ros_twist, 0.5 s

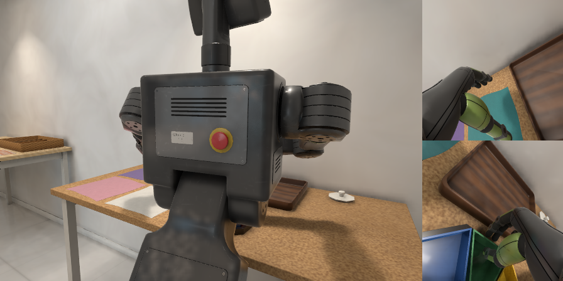R 384 69 38, -4 -15 -99, 97 -23 -1, 18, tips 15 30 125, 24 63 126, 6 64 126, -10 40 66, -22 39 60. L 546 198 210, 0 0 -100, -100 0 0, 96, tips 15 12 123, 21 -106 124, 4 -106 125, -13 -107 122, -28 -104 102. Base. Camera -499 -218 386, 91 40 -14, 40 -91 1

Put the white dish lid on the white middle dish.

right_twist: {linear: {x: 0.032, y: -0.051, z: 0.097}, angular: {x: 0.02, y: -0.01, z: -0.05}}
right_gripper: {position: 0.040}
right_thumb: {thumb_x: -0.001, thumb_y: -0.026, thumb_z: 0.000}
right_index: {index_x: 0.001, index_y: 0.027, index_z: -0.001}
right_middle: {middle_x: 0.000, middle_y: 0.026, middle_z: 0.000}
right_ring: {ring_x: 0.000, ring_y: 0.000, ring_z: 0.000}
right_little: {little_x: 0.000, little_y: 0.000, little_z: 0.000}
left_twist: {linear: {x: 0.000, y: 0.000, z: 0.000}, angular: {x: 0.00, y: 0.00, z: 0.00}}
left_gripper: {position: 0.096}
left_thumb: {thumb_x: 0.000, thumb_y: 0.000, thumb_z: 0.000}
left_index: {index_x: 0.000, index_y: 0.000, index_z: 0.000}
left_middle: {middle_x: 0.000, middle_y: 0.000, middle_z: 0.000}
left_ring: {ring_x: 0.000, ring_y: 0.000, ring_z: 0.000}
left_little: {little_x: 0.000, little_y: 0.000, little_z: 0.000}
cmd_vel: {linear: {x: 0.000, y: 0.000}, angular: {z: 0.000}}
